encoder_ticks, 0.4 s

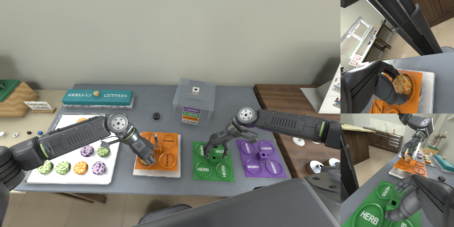R joints 31 73 -67 105 117 -56 -57, 301 -255 58, -45 14 -88, 30 95 0, 53, tips 12 6 104, 20 72 106, 6 72 105, -9 34 55, -18 34 49. L joints 59 32 -88 100 98 -67 -89, 359 24 70, 8 -11 -99, 82 57 0, 43, tips 12 -12 105, 20 -68 106, 5 -68 106, -8 -35 51, -18 -33 47. Torso joints 834. Base. Camera 125 -19 655, 58 -14 -80, -24 -97 0
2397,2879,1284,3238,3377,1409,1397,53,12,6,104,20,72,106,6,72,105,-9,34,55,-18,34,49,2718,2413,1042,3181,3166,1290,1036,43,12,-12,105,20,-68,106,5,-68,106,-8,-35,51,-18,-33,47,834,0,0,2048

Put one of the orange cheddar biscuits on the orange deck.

2397,2878,1284,3238,3377,1408,1397,53,13,7,104,20,72,106,6,72,105,-9,34,55,-18,34,49,2714,2412,1041,3175,3163,1292,1030,28,13,-17,105,20,-67,105,5,-66,105,-8,-34,52,-18,-33,47,834,0,0,2048
